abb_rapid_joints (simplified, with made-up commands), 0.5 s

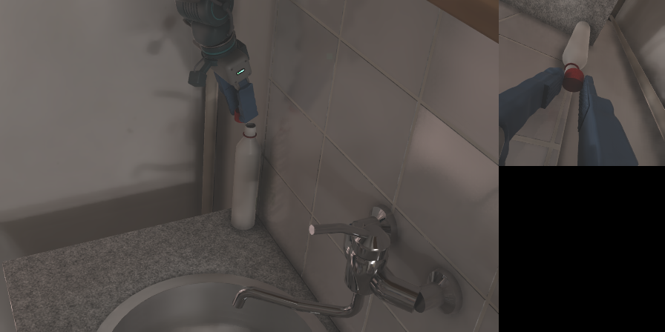R joints -21 44 86 -7 30 18, 701 237 289, 34 6 -94, -16 99 1, 26. Torso joints 318. Camera 198 -791 956, 38 73 -57, 91 -42 7
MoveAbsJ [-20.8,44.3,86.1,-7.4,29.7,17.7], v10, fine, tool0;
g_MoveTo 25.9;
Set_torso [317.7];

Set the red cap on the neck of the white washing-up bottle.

MoveAbsJ [-20.0,46.8,82.5,-6.7,30.7,16.3], v50, fine, tool0;
g_MoveTo 0.5;
